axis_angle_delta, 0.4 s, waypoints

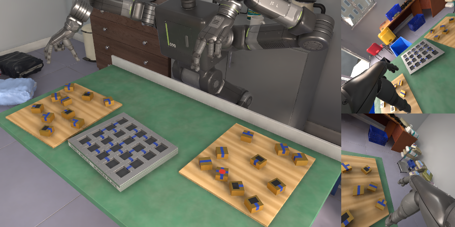R 517 -280 155, 0 0 -100, 78 -63 0, 96, tips 15 -11 123, 23 104 125, 6 105 125, -10 40 66, -22 39 60. L 344 335 291, 0 0 -100, -100 1 0, 96, tips 15 11 123, 23 -104 125, 6 -105 125, -10 -40 66, -21 -39 59. Base. Camera 1071 874 704, -59 -57 -57, -69 72 0

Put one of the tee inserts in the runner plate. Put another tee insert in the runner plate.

right position: -0.2 0.0 -1.8; gripper: 6.3; thumb: 0.0 2.0 0.1; index: 0.1 -2.3 0.1; middle: 0.0 -2.1 0.0; ring: 0.0 0.0 0.0; little: 0.1 0.0 0.0
left position: -2.8 7.6 -0.4; rotation: -0.03 -0.03 -1.00 7.8; gripper: 6.3; thumb: 0.0 -2.0 0.1; index: 0.1 2.3 0.1; middle: 0.0 2.1 0.0; ring: 0.0 0.0 0.0; little: 0.0 0.0 0.0
base: 0.0 0.0 0.0
